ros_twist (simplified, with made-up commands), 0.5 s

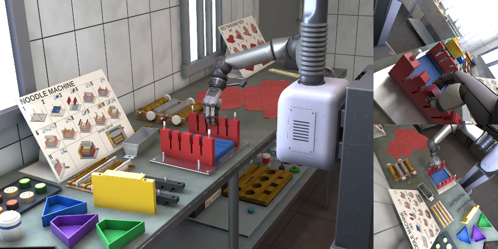R 481 -280 92, 4 -2 -100, -2 100 -2, 14, tips 13 27 104, 21 53 105, 6 53 105, -9 36 47. Base. Camera -312 1232 714, 48 -80 -35, -86 -50 -3

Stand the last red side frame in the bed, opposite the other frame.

twist: {linear: {x: -0.001, y: -0.001, z: -0.005}, angular: {x: 0.00, y: 0.00, z: 0.00}}
gripper: {position: 0.019}
thumb: {thumb_x: -0.003, thumb_y: -0.060, thumb_z: 0.024}
index: {index_x: 0.006, index_y: 0.029, index_z: 0.008}
middle: {middle_x: 0.003, middle_y: 0.036, middle_z: 0.016}
ring: {ring_x: 0.000, ring_y: 0.000, ring_z: 0.000}
cmd_vel: {linear: {x: 0.000, y: 0.000}, angular: {z: 0.000}}
